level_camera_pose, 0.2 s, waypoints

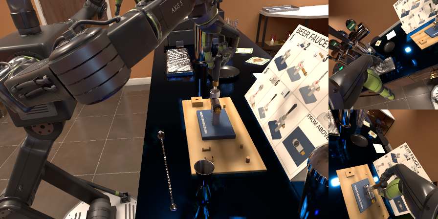R 127 236 615, 0 100 0, 80 1 60, 18, tips 15 31 124, 23 63 125, 6 64 125, -10 40 63, -21 39 57. L -153 156 999, 0 100 0, -99 0 -14, 96, tips 15 12 123, 21 -106 124, 4 -106 125, -13 -107 122, -28 -104 102. Base. Camera 1406, -4 53 85, 100 8 0
R532559404500600500580501560018t500500500i500500500m500500500r500500500l500500500 L462539500500600500401500486096t500500500i500500500m500500500r500500500l500500500 B500500500

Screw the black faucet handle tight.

R532559404499600500598501520003t502511497i499494499m499492498r500500498l500500499
